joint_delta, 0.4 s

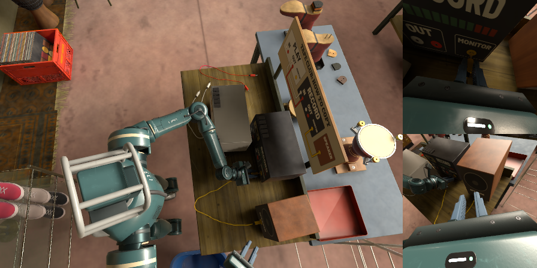R joints 80 81 -64 124 -83 49 2, 468 -231 273, 61 56 -56, 67 -74 0, 21. L joints 80 25 -103 99 -158 70 95, 588 68 56, 80 0 -59, 1 -100 1, 13. Torso joints 450. Base. Camera 293 -109 1215, 5 34 -94, 99 -13 0

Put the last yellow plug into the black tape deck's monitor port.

R499497499496500500498500 L500489504457504471485487 B500500500
